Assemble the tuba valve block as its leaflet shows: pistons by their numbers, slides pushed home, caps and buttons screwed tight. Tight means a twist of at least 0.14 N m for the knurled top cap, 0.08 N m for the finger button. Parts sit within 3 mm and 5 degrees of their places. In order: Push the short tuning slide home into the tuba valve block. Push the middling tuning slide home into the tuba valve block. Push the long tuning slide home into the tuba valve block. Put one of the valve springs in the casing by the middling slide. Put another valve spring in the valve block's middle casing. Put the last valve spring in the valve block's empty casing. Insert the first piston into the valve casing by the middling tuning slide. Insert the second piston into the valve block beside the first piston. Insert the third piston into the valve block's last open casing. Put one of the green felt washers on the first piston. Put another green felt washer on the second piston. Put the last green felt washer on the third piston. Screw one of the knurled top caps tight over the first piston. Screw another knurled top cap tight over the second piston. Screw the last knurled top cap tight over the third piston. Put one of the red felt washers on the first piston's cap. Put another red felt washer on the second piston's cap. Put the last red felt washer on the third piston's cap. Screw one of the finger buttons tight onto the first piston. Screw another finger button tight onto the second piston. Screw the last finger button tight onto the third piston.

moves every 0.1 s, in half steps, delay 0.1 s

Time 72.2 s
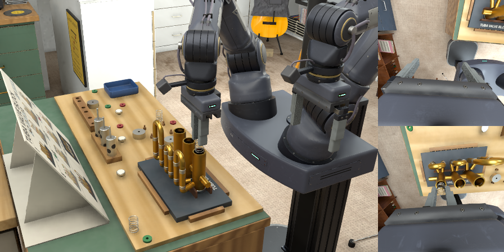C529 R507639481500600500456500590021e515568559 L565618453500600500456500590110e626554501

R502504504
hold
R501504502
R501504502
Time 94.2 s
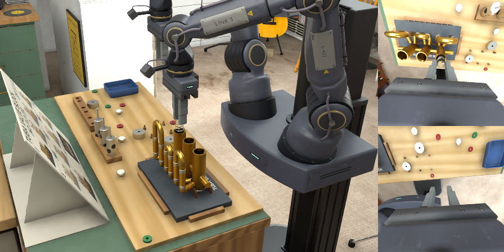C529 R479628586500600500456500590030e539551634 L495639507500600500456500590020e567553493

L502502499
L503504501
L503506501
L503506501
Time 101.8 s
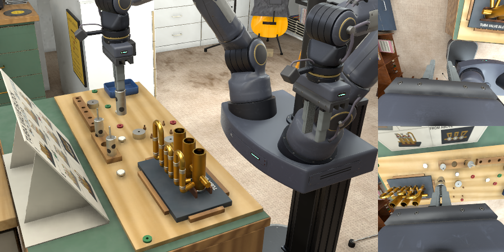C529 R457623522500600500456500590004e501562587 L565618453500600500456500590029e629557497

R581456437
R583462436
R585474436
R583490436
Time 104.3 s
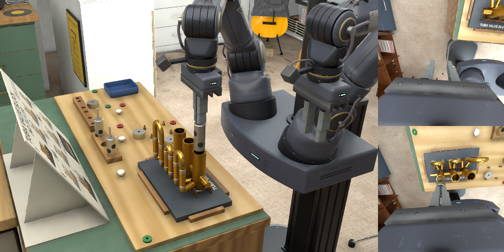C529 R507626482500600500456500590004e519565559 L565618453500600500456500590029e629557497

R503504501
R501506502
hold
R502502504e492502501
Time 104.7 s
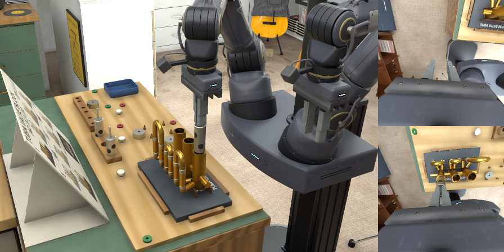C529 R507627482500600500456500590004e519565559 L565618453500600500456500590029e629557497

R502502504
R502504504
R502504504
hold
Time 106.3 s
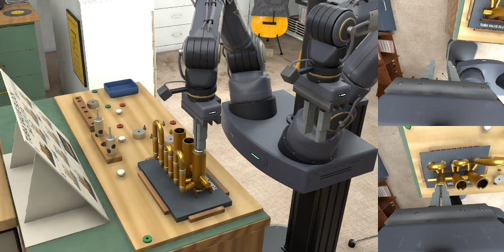C529 R507643482500600500456500590004e516567558 L565618453500600500456500590029e629556497

R502506504
hold
hold
hold
R502498504500500500512
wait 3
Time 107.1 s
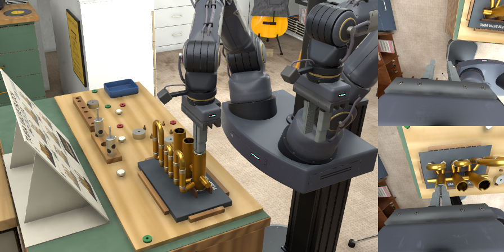C529 R507645482500600500456500590004e516568558 L565618453500600500456500590029e629556497

hold
hold
R499488503
R499470503
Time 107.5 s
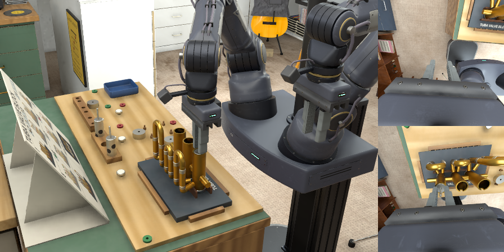C529 R507645482500600500456500590016e516568558 L565618453500600500456500590029e629556497

R498450505
R493436510
R479440522
R461460539
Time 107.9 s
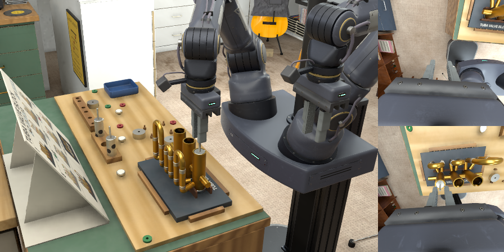C529 R507636482500600500456500590016e517566560 L565618453500600500456500590029e629556497

R442484557500500500504
R426496570
R421502577
R417504579
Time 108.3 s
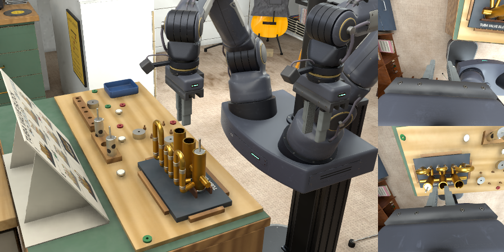C529 R495631493500600500456500590016e513562569 L565618453500600500456500590029e629556497

R419504578
R419506578
R420508580
R422514576
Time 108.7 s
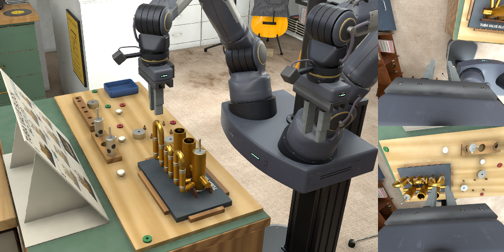C529 R478632509500600500456500590020e507560580 L565618453500600500456500590029e629556497

R422520575
R423524574
R420526575
R422526575
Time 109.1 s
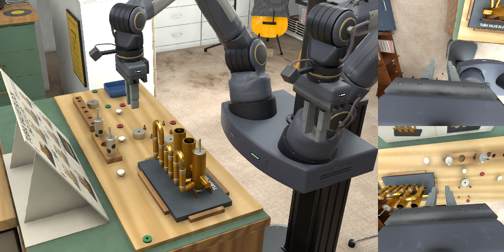C529 R461636524500600500456500590020e502560589 L565618453500600500456500590029e629556497

R423526574
R421526577
R426530570
R435534564
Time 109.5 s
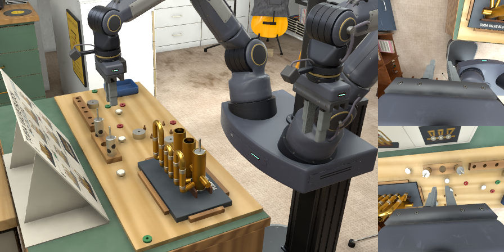C529 R445642539500600500456500590020e497563594 L565618453500600500456500590029e629556497

R451536548
R471532528
R487524515
hold
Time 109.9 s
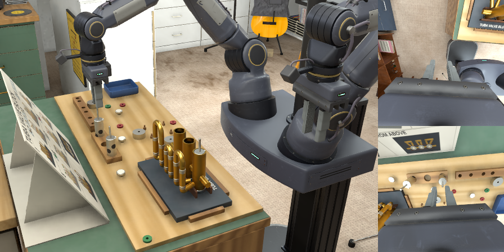C529 R434650549501600500456500590020e491567597 L565618453500600500456500590029e629556497

hold
hold
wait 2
R502498499
hold
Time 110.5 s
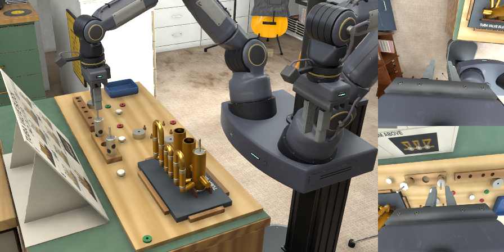C529 R433651550500600500456500590020e491568597 L565618453500600500456500590029e629556497

hold
R503500501
hold
R501502502
R501512502
R502524504
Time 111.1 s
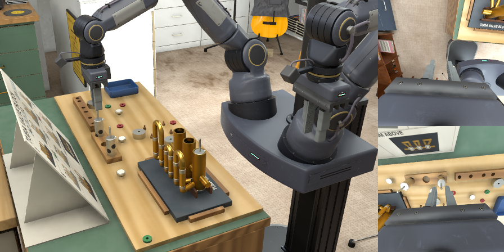C529 R433651549500600500456500590020e491568597 L565618453500600500456500590029e629556497

R502532504e488512503
R501534502
R500526500
R501516502
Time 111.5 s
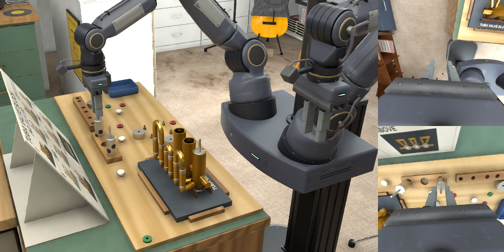C529 R433657550500600500456500590020e489570597 L565618453500600500456500590029e629557497

R501508502
hold
hold
R503498501500500500480
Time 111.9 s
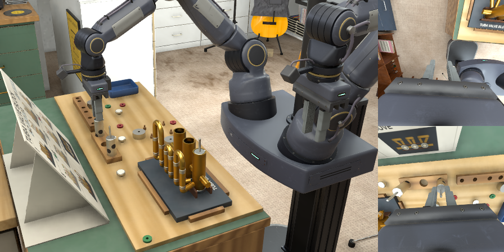C529 R433660550500600500456500590020e488571596 L565618453500600500456500590029e629557497

hold
hold
hold
hold
hold
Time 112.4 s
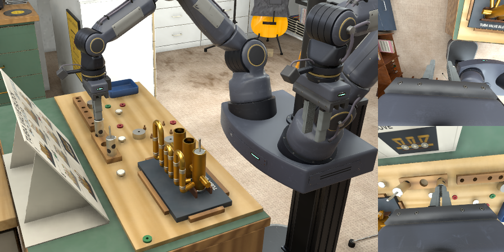C529 R433660550500600500456500590005e488571596 L565618453500600500456500590029e629557497

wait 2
R503482501
R505464498
R514446492
R527436481
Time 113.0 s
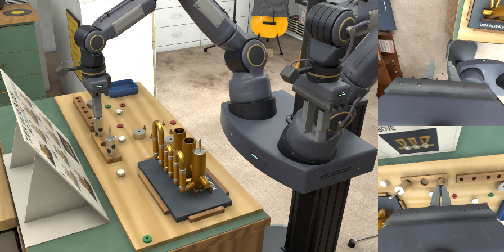C529 R433657550500600500456500590004e489569596 L565618453500600500456500590029e629557497

R545430464
R563432450
R574432441
R575434442
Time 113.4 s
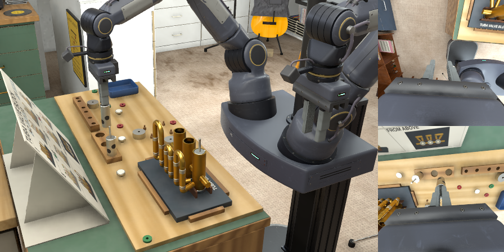C529 R442643542500600500456500590004e496564596 L565618453500600500456500590029e629557497

R577434442
R575434442
R576434440
R574436441
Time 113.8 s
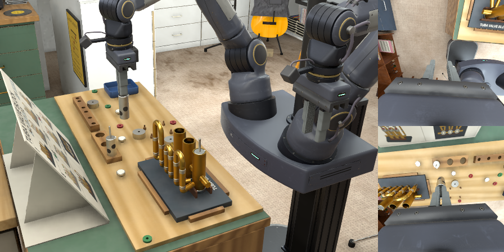C529 R458629530500600500456500590004e503559593 L565618453500600500456500590029e629557497

R576436440
R578444439
R585460436
R588480432
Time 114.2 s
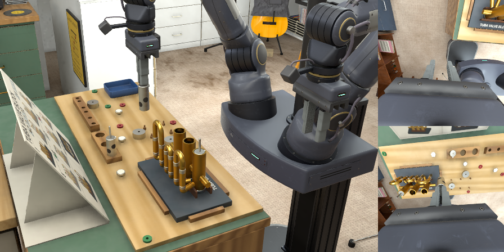C529 R473617517500600500456500590004e509557587 L565618453500600500456500590029e629557497

R588502432
R584522434
R575540442
R562548453
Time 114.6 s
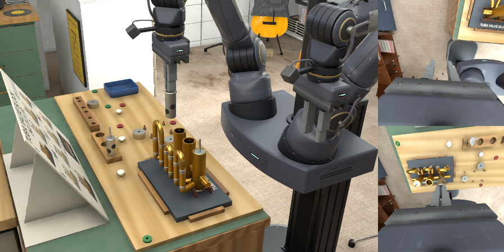C529 R491616502500600501456500590004e514558577 L565618453500600500456500590029e629557497

R542542470
R524532485
R511516495
hold
